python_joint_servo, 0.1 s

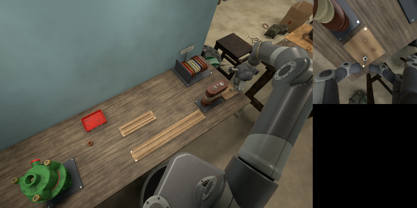R joints 7 62 17 62 -36 69 -27, 764 20 71, -1 0 -100, 95 32 -1, 19, tips 0 -22 158, 30 118 162, 0 20 160, -30 125 157. Torso joints 794. Base. Head 29 60. Camera -1 188 846, 44 24 -87, 49 -87 0
arm.servo_j([0.128, 1.086, 0.299, 1.089, -0.634, 1.196, -0.476])
arm.gripper.move(0.019)
arm.move_thumb(0.000, -0.022, 0.158)
arm.move_index(0.030, 0.118, 0.162)
arm.move_middle(0.000, 0.020, 0.160)
arm.move_ring(-0.030, 0.125, 0.157)
torso.move(0.794)
base.move(0.000, 0.000, 0.000)
head.move(0.507, 1.049)

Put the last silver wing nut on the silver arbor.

arm.servo_j([0.131, 1.105, 0.302, 1.084, -0.640, 1.168, -0.505])
arm.move_index(0.030, 0.122, 0.159)
arm.move_ring(-0.030, 0.125, 0.156)
